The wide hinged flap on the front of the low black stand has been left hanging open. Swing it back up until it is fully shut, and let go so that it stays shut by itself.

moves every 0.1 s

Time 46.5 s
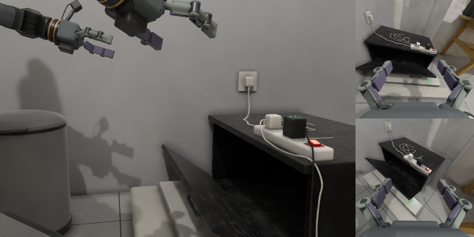C509 R503489392562540567577487437106e428437289 L455489479596528508516472405106e359452408

R500499500500500500460 L500499500
R500506503500501501460
R500517508499502502460
R499532514498504505500
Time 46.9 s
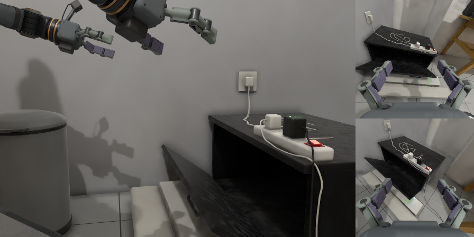C509 R503493393563541566576487436106e427439291 L455489479596528508516472405106e359452408

R499544520498506507500
R499553524497507509500 L499499499
R498557526497508509460
R498559527497508509460
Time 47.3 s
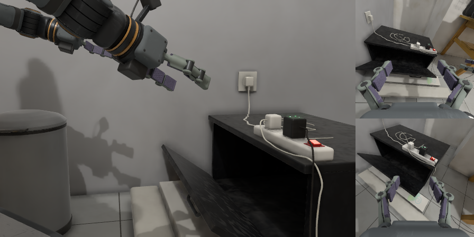C509 R503511402564549559571492430068e426446306 L455489479596528508516472405106e359452408

R498559527497508510460
R498559527497507510460
R498559527496507510460
R498557525496507509469
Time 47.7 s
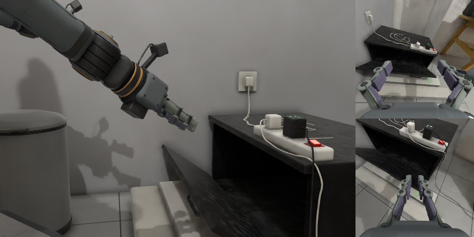C509 R503529411564557552565496424016e432452323 L455489479596528508516472405106e359452408

R498554524497507509500
R498546521497507508500
R498537517498505507500
R498525511498503505500
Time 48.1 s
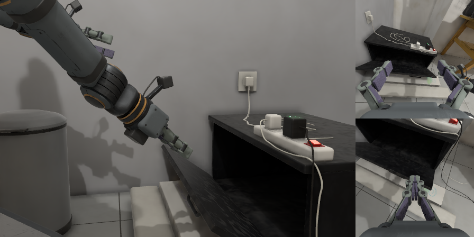C509 R503547419562564545559500419000e441453341 L455489479596528508516472405106e359452408

hold
R499505501
hold
hold
hold
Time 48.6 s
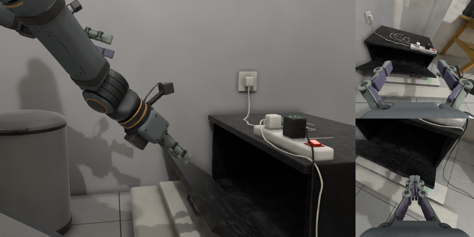C509 R502549420561566544558500419000e444452345 L455489479596528508516472405106e359452408

R500501500 L500501500
R500505500e501506502 L500505499e501506501
R500512500e500513501 L500512499e501513501
R500519499e500521500 L500519499e500521500
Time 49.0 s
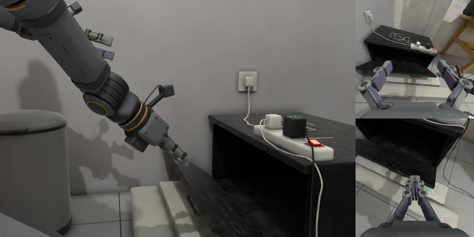C509 R502551420561566544558500419000e445454346 L455491479596528508516472405106e359453408

R500526499e503524504 L500525500e501524501
R500530499e506524507 L500529500e502525502
R500528500e505524507 L500528500e502525502
R500526500e503524504 L500526499e501525501
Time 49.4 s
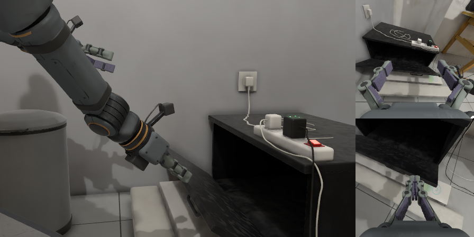C509 R503561420561566544558500419000e446462347 L455500479596528508516472405106e359462408

R499525500e501525502 L500524499e501525500
R499525500e501525502 L500525499e501526500
R500524500e500526501 L500524500e500526500
R500524500e500526500 L500524500e500526501
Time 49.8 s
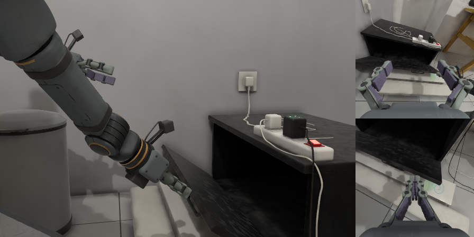C509 R502569420561566544558500419000e446471347 L455508479596528508516472405106e360470408

R500524500e500526500 L500523500e500526500
R500524499e500526500 L499524499e500526500
R500524499e500525500 L499524499e500525500
R500524499e501525501 L499524499e500525500
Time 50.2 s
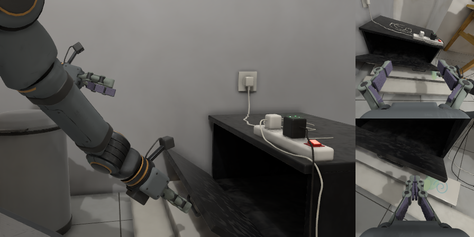C509 R503579420561566544558500419000e446480347 L455518479596528508516472405106e359479408

R500524500e501525502 L500524500e501525501
R500524500e500525501 L500524500e501525501
R500524500e499526500 L500523500e500525500
R499521500e496527497 L500521499e499526499
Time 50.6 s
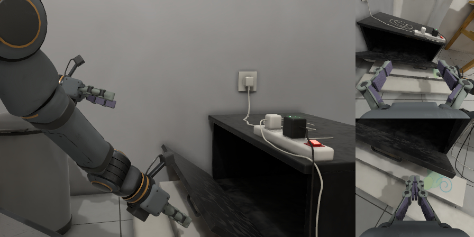C509 R503587420561566544558500419000e446488347 L455526479596528508516471405106e359488408

R499515500e494524494 L500516499e499523499
R500508500e495515495 Le499515499
hold
hold
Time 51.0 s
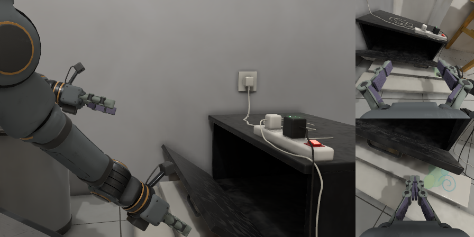C509 R502592420561566544558500419000e444495345 L455531479596528508516472405106e359494408

hold
R511499501500501500500
R523497503
R533492506
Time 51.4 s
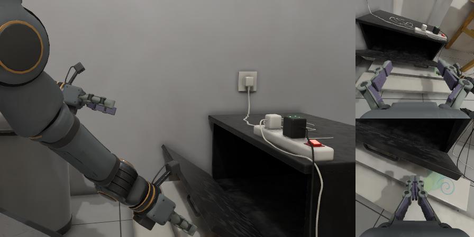C509 R507591421562566543558500418000e447494346 L455531479596528508516472405106e359494408

R536487507
R535478507
R533471506500500499500
R538463507501500498500
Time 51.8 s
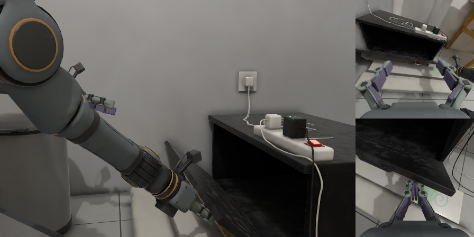C509 R518584423562566543557500418000e451494346 L455531479596528508516472405106e359494408

R540461508502500497500
R544461509503500496500
R547463509503500496500
R550466510503500496500
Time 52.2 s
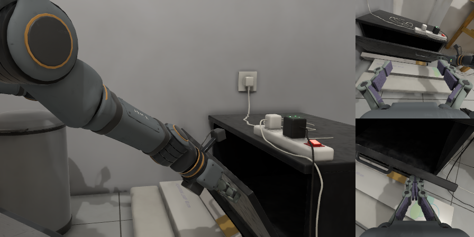C509 R531574425563563545557500418000e456494343 L455531479596528508516472405106e359494408

R551470510503500496500
R549476509502500496500
R545481508502500496500
R537487506
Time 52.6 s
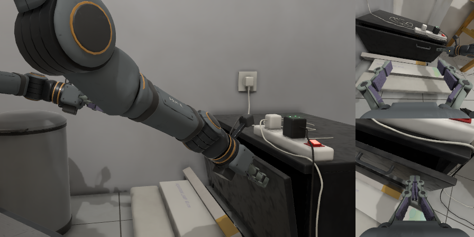C509 R550566429566559547558500418000e467491347 L455531479596528508516472405106e359494408

R529492505501500497500
R521495503501500498500
R514497502
R508498500
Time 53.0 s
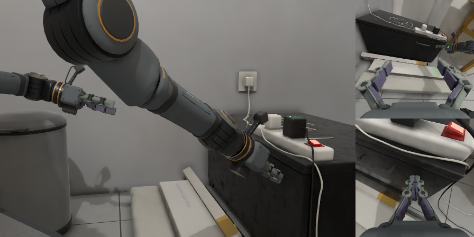C509 R557564431567557547558500418000e473488352 L455531479596528508516472405106e359494408

hold
hold
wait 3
R499498500
R499497500
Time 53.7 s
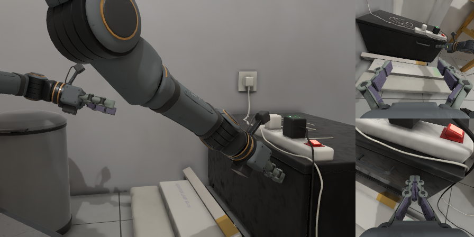C509 R557564431567557547558500418000e474488352 L455531479596528508516472405106e359494408

hold
hold
hold
R490497492500500501500
